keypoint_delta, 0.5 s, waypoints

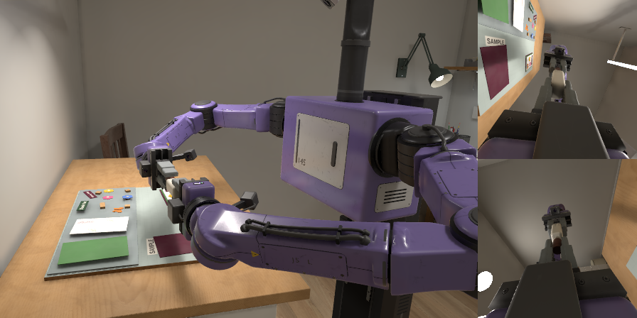R -137 239 734, 42 0 -91, 0 100 0, 17. L -105 239 668, -42 0 91, 0 -100 0, 23. Base. Camera 1268, 1 25 97, 100 -4 0

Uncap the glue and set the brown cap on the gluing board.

R491500521500509499500491499 L500500500500523500500477500 B500500500
